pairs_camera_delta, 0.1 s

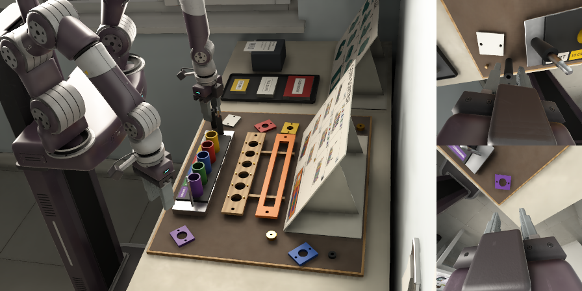R -135 125 1329, 13 79 60, 71 35 -61, 43. L -20 -103 1810, 12 79 61, -58 55 -60, 37. Base. Camera 1071, -12 -79 -60

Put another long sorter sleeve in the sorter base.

R: position x=+0 y=+0 z=+0 | L: position x=+0 y=-1 z=+0 rotation rx=-0.4 ry=+0.2 rz=-0.2 grip=-23 | base forward=+0 left=+0 turn_left=+0.0
